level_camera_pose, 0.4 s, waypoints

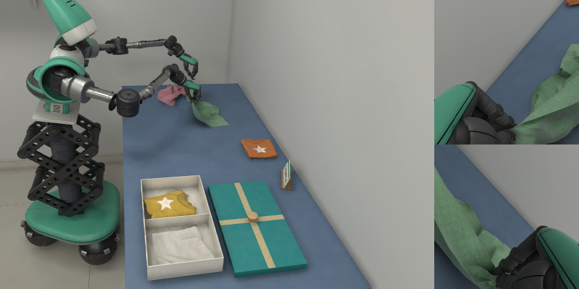R -68 855 1819, 12 99 2, 89 -12 44, 0, tips 15 43 125, 22 53 127, 2 47 125, -13 47 122, -28 49 109. L -89 820 2062, 10 99 2, -99 10 10, 0, tips 14 -46 122, 22 -51 126, 5 -44 124, -12 -47 122, -28 -49 109. Base. Camera 990, 4 52 85, 100 -7 0
R483714705512599502589488544000t500500500i500500500m500500500r500500500l500500500 L478705765510599502401510510000t500500500i500500500m500500500r500500500l500500500 B500500500

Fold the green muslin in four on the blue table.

R491701697521598504587480544000t506541476i496473486m503489494l500501500 L483695760520598504402519509000t507466478i496526487m500509495
